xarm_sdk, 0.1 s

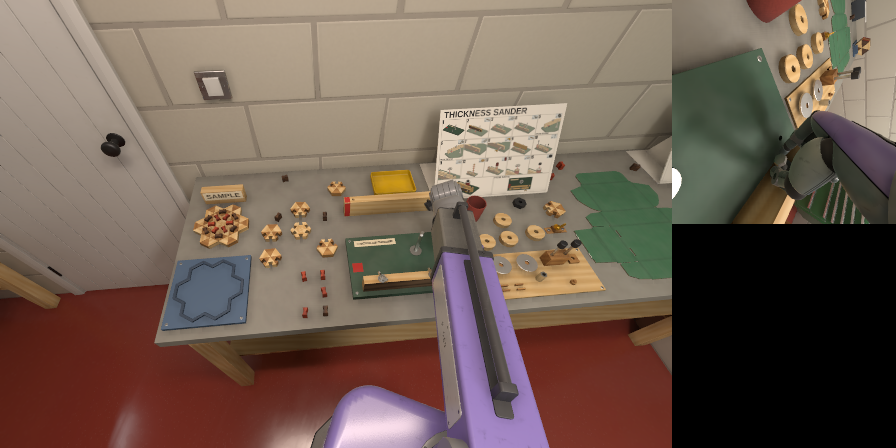R 562 17 46, -58 -1 -82, 40 -87 -27, 3, tips 15 31 121, 16 65 123, 7 32 73, -8 28 66, -17 31 57. Base. Camera 26 196 829, 57 20 -80, 33 -94 0
arm.set_servo_cartesian([562.1, 17.1, 45.6, -161.8, 30.7, 34.3])
arm.set_gripper_position(23)
arm.move_thumb(14.6, 31.1, 121.2)
arm.move_index(15.8, 65.1, 122.7)
arm.move_middle(6.9, 32.2, 72.6)
arm.move_ring(-7.9, 28.4, 66.4)
arm.move_little(-16.7, 31.2, 56.9)
base.move(0.0, 0.0, 0.0)

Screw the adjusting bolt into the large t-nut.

arm.set_servo_cartesian([563.7, 15.1, 46.2, -138.4, 26.1, 45.8])
arm.set_gripper_position(116)
arm.move_thumb(14.7, 24.8, 121.2)
arm.move_index(14.8, 70.3, 123.1)
arm.move_middle(6.9, 33.7, 78.9)
arm.move_ring(-7.9, 29.4, 71.6)
arm.move_little(-17.7, 31.1, 63.7)
base.move(0.0, -0.2, 0.0)
